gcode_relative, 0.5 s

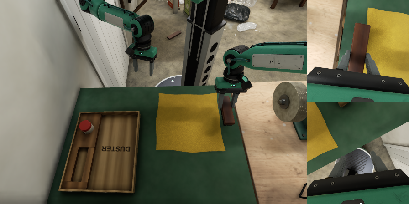R 346 37 107, 21 12 -97, 50 -87 0, 65. L 196 399 74, 27 31 -91, 74 -67 0, 39. Base. Camera 629 514 732, -28 -43 -86, -76 64 -7

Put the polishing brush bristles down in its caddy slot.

T1 G91 G1 X0.4 Y-0.1 Z-0.1
T2 G91 G1 X119.5 Y-49.9 Z13.0 A0.0 B0.0 C0.0 S29.3
